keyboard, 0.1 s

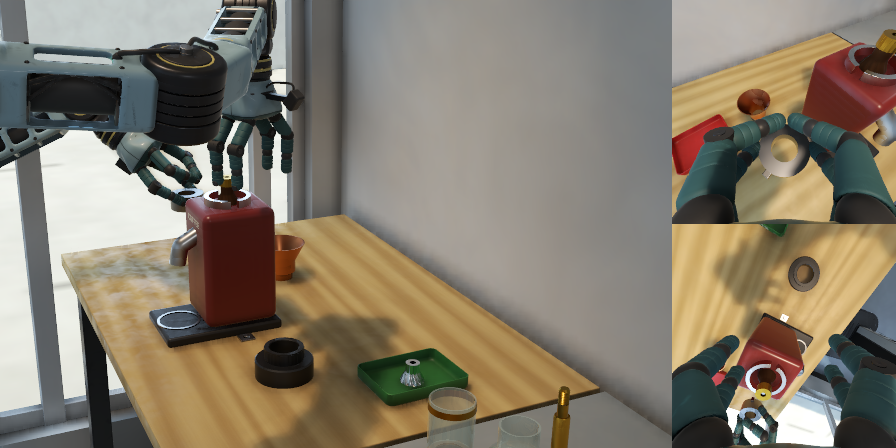R -117 369 1306, 0 100 0, -60 0 -80, 89, tips 18 -52 131, 19 53 131, -19 53 132, -19 -52 131. L -242 455 1514, 81 58 -12, -15 0 -99, 1, tips 18 11 126, 19 -6 124, -19 -32 131, -19 33 131. Base. Camera 642, 0 33 95, 100 -1 0

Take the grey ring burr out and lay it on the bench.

R> a3 r2 w8 e11 x1 L> a2 f22 w6 q1 x1 thumb 0 2 0 index 0 -2 2
